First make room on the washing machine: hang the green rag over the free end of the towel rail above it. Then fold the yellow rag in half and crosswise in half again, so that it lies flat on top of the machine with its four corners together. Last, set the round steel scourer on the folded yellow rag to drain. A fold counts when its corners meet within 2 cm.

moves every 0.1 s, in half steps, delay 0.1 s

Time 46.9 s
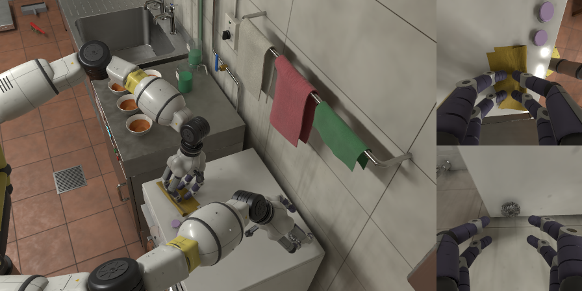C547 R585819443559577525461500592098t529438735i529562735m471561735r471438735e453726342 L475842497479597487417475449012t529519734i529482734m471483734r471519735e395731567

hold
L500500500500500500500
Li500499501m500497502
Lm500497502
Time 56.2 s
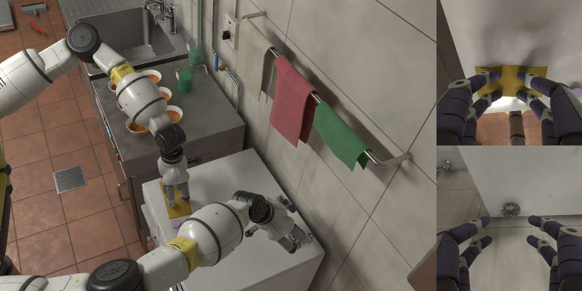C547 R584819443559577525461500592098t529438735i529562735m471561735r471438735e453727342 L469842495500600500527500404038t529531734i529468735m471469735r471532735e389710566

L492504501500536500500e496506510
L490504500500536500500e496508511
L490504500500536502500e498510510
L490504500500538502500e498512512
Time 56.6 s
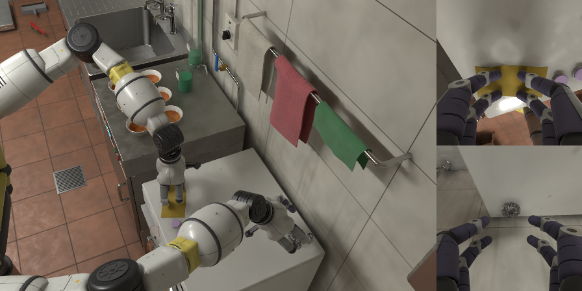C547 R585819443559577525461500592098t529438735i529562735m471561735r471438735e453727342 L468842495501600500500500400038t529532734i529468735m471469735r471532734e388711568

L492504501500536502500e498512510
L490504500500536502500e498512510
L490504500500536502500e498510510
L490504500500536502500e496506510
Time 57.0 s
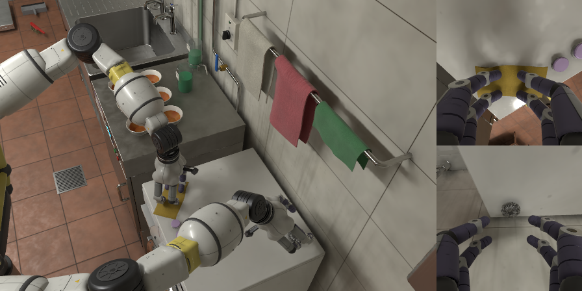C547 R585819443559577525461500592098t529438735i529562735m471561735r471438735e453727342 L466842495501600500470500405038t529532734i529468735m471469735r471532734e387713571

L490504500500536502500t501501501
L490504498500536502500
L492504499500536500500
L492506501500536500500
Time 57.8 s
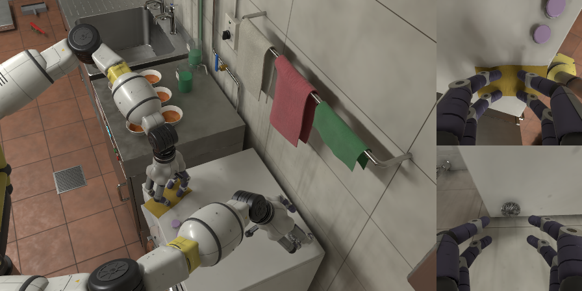C547 R585819443559577525461500592098t529438735i529562735m471561735r471438735e453727342 L462842495501600500425500434039t530532734i529468735m471469735r471532734e386717576

L490504500500536502500
L490504500502536500500
L490502500502534500500t500504501i500497500m500496500r500503500
L492488501500522502500i500496500
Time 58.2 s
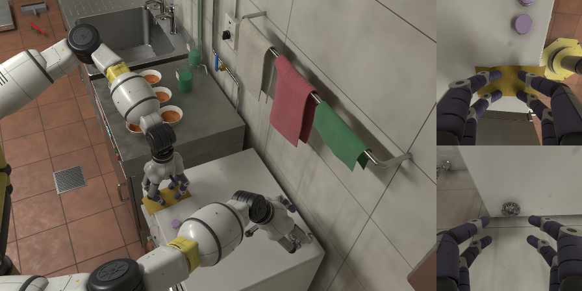C547 R585819443559577525461500592098t529438735i529562735m471561735r471438735e453727342 L460842495501600500410501456039t529533734i529468734m471468735r471532734e385718577

L494470499t500505501i500496500m500497500
L487452494502498500500t500501500i500498500
L478448488502496500500t500499499i500501500e486460498
L481464491i500501500
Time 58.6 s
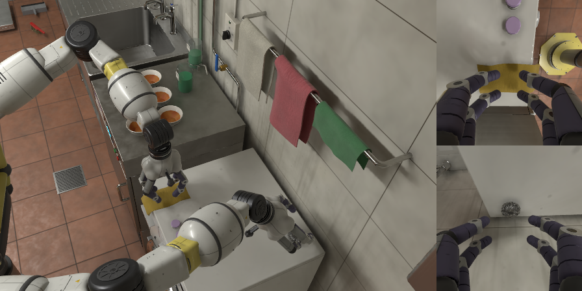C547 R585819443559577525461500592098t529438735i529562735m471561735r471438735e453727342 L457834494501600500409501458046t529536735i529464735m471465735r471535734e382713578

hold
hold
hold
L479502490506500489500
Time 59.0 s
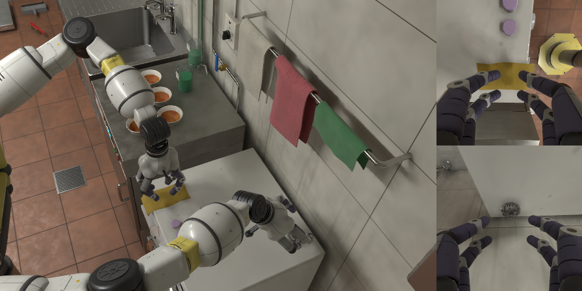C547 R585819443559577525461500592098t529438735i529562735m471561735r471438735e453727342 L457832494500600500409500458045t529535734i529465735m471465735r471535734e382712578

L458504483513500474500
L447504477516500468500
L447502477516500468500
L451508479515500470500e497450467
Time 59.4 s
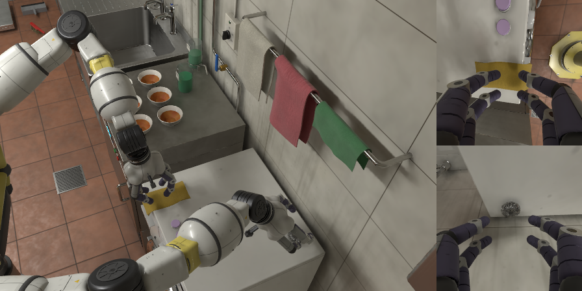C547 R585818443559577525461500592098t529438735i529562735m471561735r471438735e453727342 L449833491519598509412521458045t529535734i529465735m471465735r471535734e379704577

L453512480513500472500e507458457
L458514483513500472500
L464520486515500472500
L472526487515500472500
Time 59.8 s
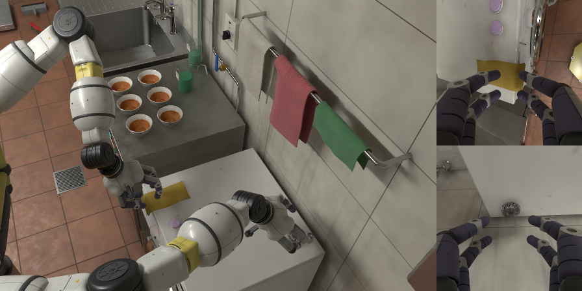C547 R584819443559577525461500592098t529438735i529562735m471561735r471438735e453727342 L440836487544587520421549462045t529535734i529465735m471465735r471535734e382695564

L479530490515500472500
L485532493517500470500
L489536496517500470500
L491538494515500470500
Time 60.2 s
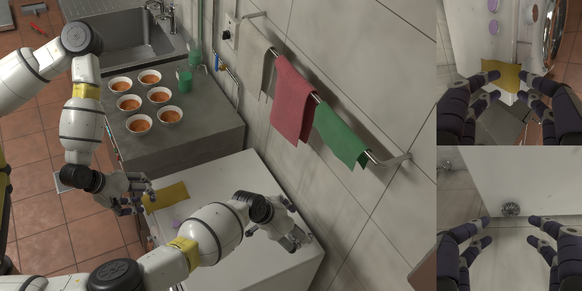C547 R585819443559577525461500592098t529438735i529562735m471561735r471438735e453727342 L438841486560574528433567468045t529535734i529465735m471465735r471535734e391699553

L491540494515500470500e559562390
L492540497518500468500
L492538497517500470500
L494524497511498482500
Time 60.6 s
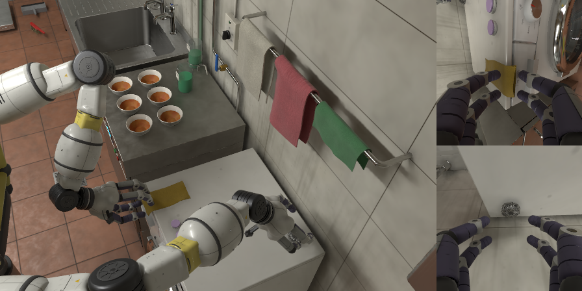C547 R585819443559577525461500592098t529438735i529562735m471561735r471438735e453727342 L436849485577553535452585477045t529535734i529465735m471465735r471535734e405716526

L498508500505498495500
hold
hold
hold
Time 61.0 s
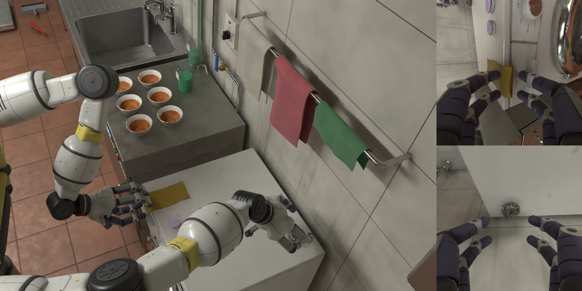C547 R585819443559577525461500592098t529438735i529562735m471561735r471438735e453727342 L436850485579550537455587479045t529535734i529465735m471465735r471535734e407719522

hold
R518520511500500498500 L517500509
R539542523503500494500 L532500516
R548558530503500494500 L532492516
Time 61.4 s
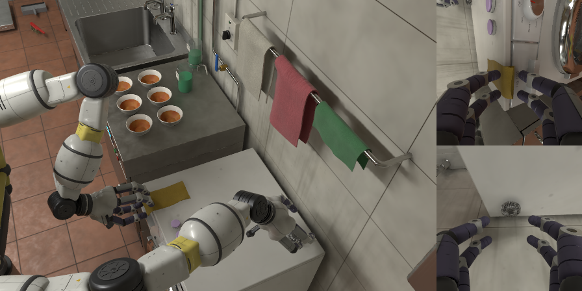C547 R588823446559576526460500592098t529438735i529562735m471561735r471438735e454733346 L439850487578550537455587479045t529535734i529465735m471465735r471535734e406717524

R546554526501500492500 L517478507t500496500i500505500m500505500r500495500
R533542518501500492500e498548546 L504474501
R522538514 L500482500t500496500i500505500m500505500r500499500
R517540509 L500494500t500496500i500505500m500505500r500502500
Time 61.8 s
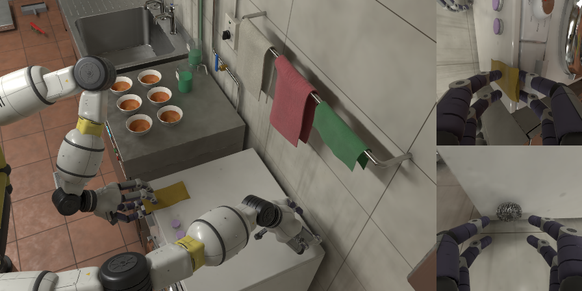C547 R596833450561574527460500592098t529438735i529562735m471561735r471438735e454745356 L441845487578551537454586478036t529531734i529470735m471470735r471534735e404713527

R511536504t500506500i500494500m500494500r500506500 L498498500t500496500i500505500m500505500
R506518503t500512500i500488500m500488500r500512500 L496500499t500496500i500505500m500505500
R504506503t500512500i500488500m500488500r500512500 L496502499t500496500i500505500m500505500
Rt500512500i500488500m500488500r500512500 L496504499t500496500i500505500m500505500
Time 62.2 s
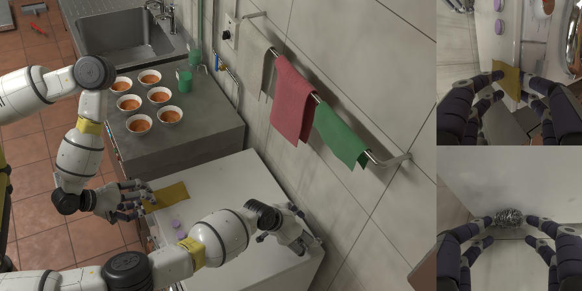C547 R598837451562574527460500592077t529449735i529552735m471552735r471448735e454749358 L441845487578550537455586479025t529526734i529476735m471475735r471535735e404713526

Rt500503499i500496499m500496499r500504499 L496502497t500496500i500505500m500505500
Rt500511497i500484496m500484496r500516496 L496500497t500496500i500505500m500505500
Rt500520495i500470492m500472492r500528492 L496500499t500496500i500505500m500505500
Rt500527493i500462489m500465489r500535489 L496502499t500496501i500505500m500505500
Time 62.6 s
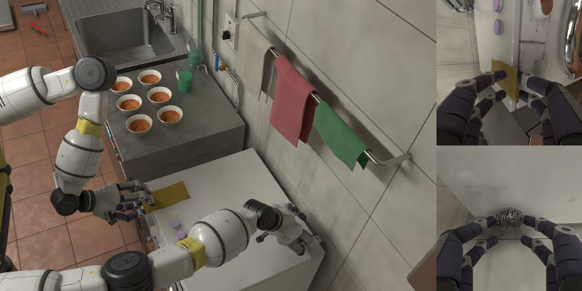C547 R598838451562574527460500592065t529455734i529545734m471539732r471461732e454749358 L440846487578550537455587479015t529521734i529481735m471481735r471535735e405713526

Ri500464489m500476492r500524492 L496502497t500496501i500505500m500506500
Ri500467490m500490498r500509498 L496502497t500495500i500505500m500506500
Rt500517496i500477494m500507505r500493505 L496500499t500494500i500505500m500506500
Rt500510498i500487498m500515507r500485507 Lt500494500i500505500m500506500
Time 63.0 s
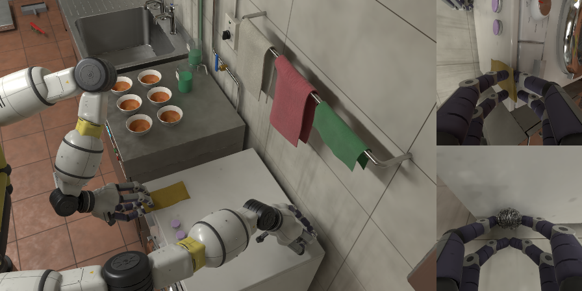C547 R598838451562574527460500592053t529460733i529539733m471512725r471487725e454749358 L439846486578550537455587479003t529516735i529487735m471488735r471535735e405714525

Rt500506499i500492499m500517506r500483506 L500498500497500504500t500494500i500506500m500506500
Rt500503500i500496500m500515504r500486504 L504492501496500510500t500492499i500503499m500505500
Rt500501500i500499500m500511503r500489503 L508486503493500515500t500487495i500517493m500514494r500485496
Rt501500500i500501500m500508502r500492502 L513478506488500524500t500479490i500530486m500525487r500472491
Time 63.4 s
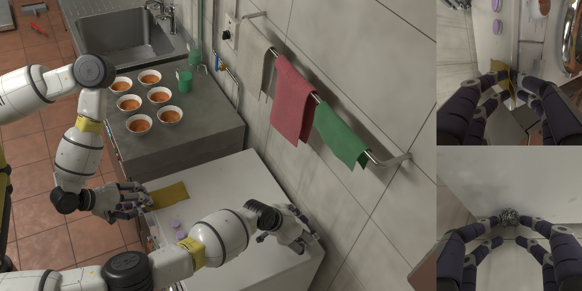C547 R598838451562574527460500592051t529461734i529538734m471531732r471469732e454749358 L440845486576554536451584477001t529513737i529486737m471494735r471535735e404712528

R498496500t500499500i500501500m500506501r500494501 L518472511484500532500t500483492i500525489m500516492r500480494
R494478499t500502500i500498500m500502500r500498500 L522466512482500535500t500485493i500521491m500508496r500490497
R489458494i500498500r500499500 L526466513482500535500t500488495i500515494m500503499r500495499
R477450490t500502500e502442466 L530468513482500533500t500490496i500513495m500501500r500498500
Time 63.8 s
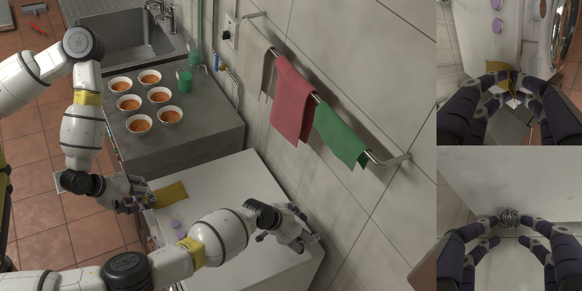C547 R597835450563573527460500592054t530461734i529540734m471537734r471463733e454748357 L442840488561573530433568469000t529513736i529487736m471500732r471526733e393699546

R466450484t500501500i500498500m500501501r500499501 L527472511482500533500i500514495m500502499r500497500
R449452477e502436431 L529472511480500533500t500489495i500515494m500504498r500495499
R436452471i500498500e498440415 L528474513480500533500t500488495i500516493m500505497r500494498
R428450470i500498500e492436414 L534474514482502533500t500487495i500517493m500506497r500493498
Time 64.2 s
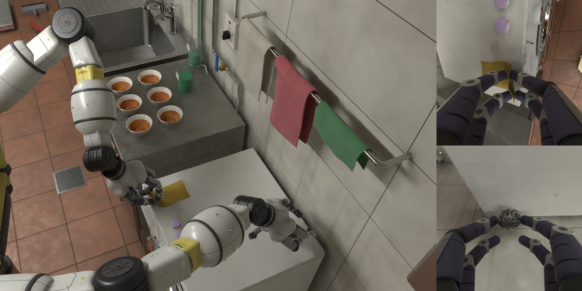C547 R586823445564573526461501592055t530460735i529541735m471538734r471462734e454730342 L447835490537591518417541461000t529513736i529487736m471500732r471526733e380693566

R434450473e488438429 L534478516482502533500t500486494i500518492m500507496r500492497
R458470483t500501500r500499500 L536482516482500533500i500520492m500508496r500491497
R487492494 L537484519484500532500t500485493i500521491m500509495
L541490519484500532500t500484493m500510495r500489496
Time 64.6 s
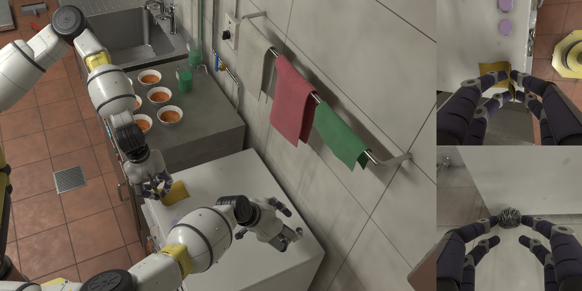C547 R577816442563573527460501592056t530460735i529541735m471538734r471461734e452721332 L454830493512599506410513459000t529513736i529487736m471500732r471526733e378700575

L541496519484500532500i500523490m500511495r500488496
R498498502m500501500 L545500522486500534500t500483492i500524489m500512494r500487495
L551508523486500532500t500482492i500525489m500513494r500486495
R502502500 L555518523486500532500t500481492i500526488m500514493r500485495
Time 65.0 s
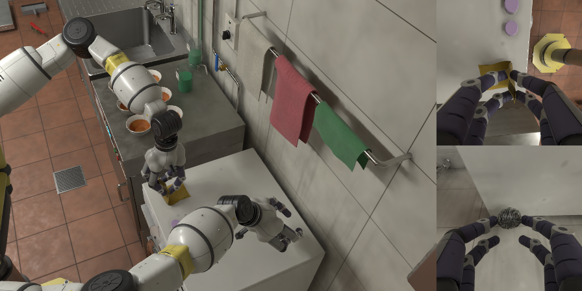C547 R577816442562574527460500592056t530460735i529541735m471539734r471461734e452721332 L462829497486599493410485460000t529513736i529487736m471500732r471525733e385714574

L554524527489500529500t500481491i500527487m500515492r500484494e550564454
L551536523501500504500t500480491i500528487m500516492r500483494
L545542520512500480500t500479490i500529486m500517491r500482493
L524528512512500478500t500478490i500530486m500518491r500481493
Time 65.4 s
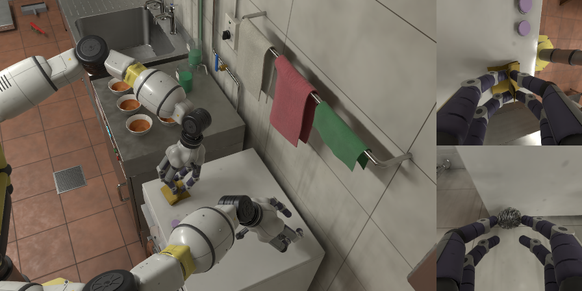C547 R577817442562574527460500592056t530460735i529541735m471539734r471461734e452722332 L472835501476596489412474461000t529513736i529487736m471500732r471525733e392724568

R498498500 Li500531485m500519490r500480492
L502502502t500477489i500532484m500520489r500479492
Lt500476489i500533484m500521489r500478492
Lt500476488i500534483m500522488r500477491
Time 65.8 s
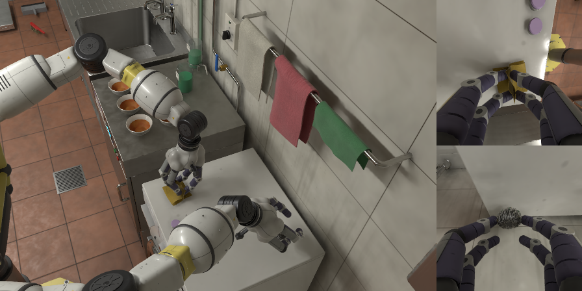C547 R577817442562574527460500592056t530459735i529541735m471539734r471461734e452722332 L474837502484598492410482460000t529513736i529487736m471500732r471525733e392723569

Lt500475488i500535482m500523487r500476490
L500502500i500536482m500524487r500475490
Lt500473487i500537481m500525486r500474489
L500502500i500538480r500473488
Lt500472486i500539480m500526485r500472488
Li500540479m500527484r500471488
Lt500471485i500541478m500528483r500470487
L500502502501504496500t500470485m500529483r500469487
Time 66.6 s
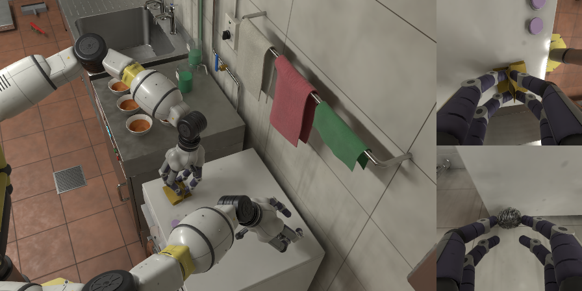C547 R577816442562574527460500592056t530459735i529542735m471539734r471461734e452722332 L474837502484598493410482460000t529513736i529487736m471500732r471525733e392723569

L499506504500508490500t500470484i500542477m500530482r500468486
L497508506501512484500
L499506506501514484500
L499506506499516484500
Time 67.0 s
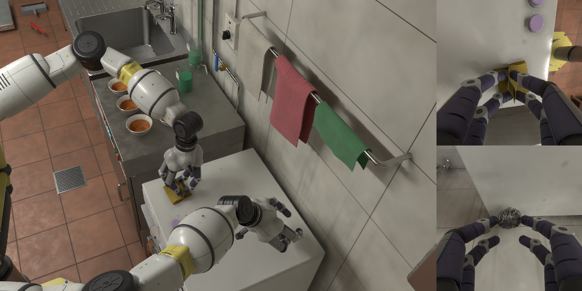C547 R577816442562574527460500592056t530459735i529542735m471539734r471461734e452722332 L474839503492599494406490466000t529513736i529487736m471500732r471525733e388721573

L501506506499516484500
L499506506498510488500
L500502502499504494500
hold
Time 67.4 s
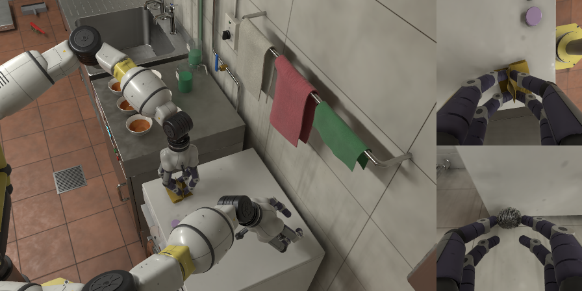C547 R577816442562573527460500592056t530459735i529542735m471539734r471461734e452722332 L475840504501600494403499475000t530513736i529487736m471500732r471525733e385720578

hold
hold
L500504502500502500500
L503510505
